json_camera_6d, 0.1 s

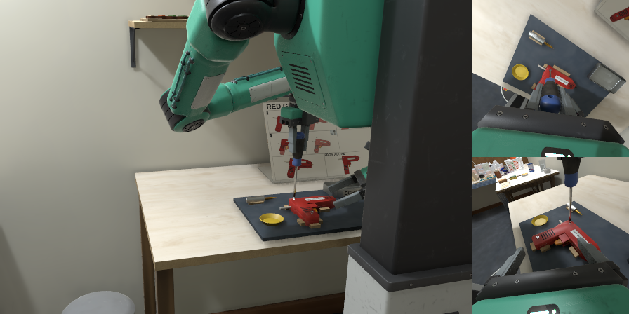R 283 110 1304, -89 42 19, 7 -29 96, 110. L 180 -28 1339, -2 95 30, 81 -16 57, 32. Base. Camera 562, 1 -96 -29
{"right": {"position": [0.283, 0.110, 1.304], "rotation": [-0.455, -0.862, -0.223, 0.073, -0.286, 0.955], "gripper": 0.110}, "left": {"position": [0.180, -0.028, 1.339], "rotation": [-0.590, -0.259, 0.764, 0.807, -0.162, 0.568], "gripper": 0.032}, "base": [0.000, 0.000, 0.000]}

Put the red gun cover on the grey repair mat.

{"right": {"position": [0.283, 0.110, 1.304], "rotation": [-0.455, -0.862, -0.223, 0.073, -0.286, 0.955], "gripper": 0.110}, "left": {"position": [0.180, -0.025, 1.339], "rotation": [-0.900, -0.155, 0.407, 0.435, -0.266, 0.860], "gripper": 0.000}, "base": [0.000, 0.000, 0.000]}
